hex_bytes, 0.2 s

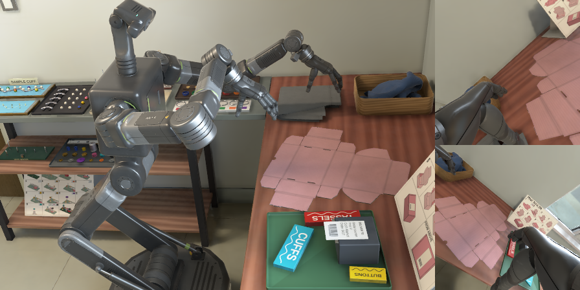R 42 785 1443, 0 100 0, 99 0 -16, 96, tips 15 -12 123, 21 106 124, 4 106 125, -13 107 122, -28 104 102. L 320 904 1808, 4 100 -3, -96 5 28, 96, tips 15 12 123, 21 -106 124, 4 -106 125, -12 -107 122, -28 -104 102. Base. Camera 1083, -5 52 85, 99 10 0

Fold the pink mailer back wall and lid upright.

8008008008008008000008008008008008008008008008008008008008008008008927179A07447648CA000800800800800800800800800800800800800800800800800800800
